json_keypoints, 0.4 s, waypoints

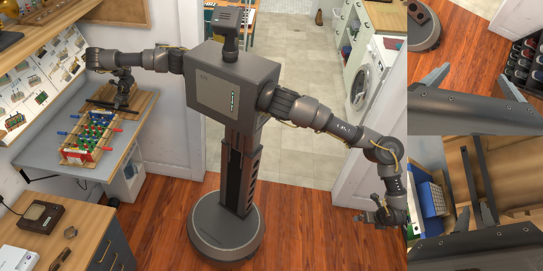R 160 -726 1004, 20 -44 -88, -91 -42 1, 25. L -67 711 902, -41 -17 -90, -54 84 9, 110. Base. Camera 893 562 2074, -55 -46 -70, -63 78 -2
{"right": {"points": [135.9, -672.8, 1109.2, 180.0, -716.1, 1003.9, 139.2, -735.0, 1004.2]}, "left": {"points": [-18.2, 730.7, 1009.6, -102.2, 764.9, 907.6, -31.8, 656.2, 896.1]}, "base": [0.0, 0.0, 0.000]}

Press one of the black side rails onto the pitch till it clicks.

{"right": {"points": [140.1, -683.4, 1090.1, 184.2, -726.6, 984.7, 143.4, -745.6, 985.0]}, "left": {"points": [-18.3, 730.1, 1010.0, -102.4, 764.3, 908.0, -31.9, 655.7, 896.4]}}
